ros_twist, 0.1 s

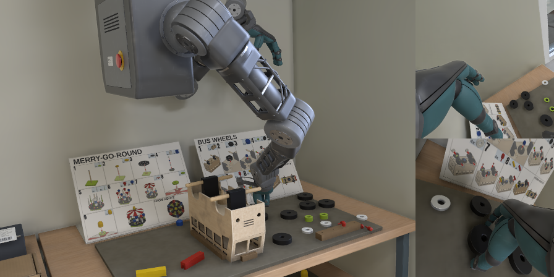R 408 129 26, 0 0 -100, 50 87 0, 49, tips 15 3 124, 15 90 125, 6 44 74, -10 40 66. L 495 190 552, 0 0 -100, -100 0 0, 96, tips 15 12 123, 21 -106 124, 4 -106 125, -13 -107 122. Base. Camera -365 -1076 589, 43 88 -19, 89 -45 -6

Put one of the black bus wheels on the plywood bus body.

right_twist: {linear: {x: 0.000, y: 0.000, z: 0.000}, angular: {x: 0.00, y: 0.00, z: 0.00}}
right_gripper: {position: 0.028}
right_thumb: {thumb_x: 0.010, thumb_y: 0.084, thumb_z: -0.010}
right_index: {index_x: 0.010, index_y: -0.083, index_z: -0.010}
right_middle: {middle_x: -0.005, middle_y: 0.000, middle_z: -0.018}
right_ring: {ring_x: -0.003, ring_y: 0.000, ring_z: -0.012}
left_twist: {linear: {x: 0.000, y: 0.000, z: 0.000}, angular: {x: 0.00, y: 0.00, z: 0.00}}
left_gripper: {position: 0.096}
left_thumb: {thumb_x: 0.000, thumb_y: 0.000, thumb_z: 0.000}
left_index: {index_x: 0.000, index_y: 0.000, index_z: 0.000}
left_middle: {middle_x: 0.000, middle_y: 0.000, middle_z: 0.000}
left_ring: {ring_x: 0.000, ring_y: 0.000, ring_z: 0.000}
cmd_vel: {linear: {x: 0.000, y: 0.000}, angular: {z: 0.00}}
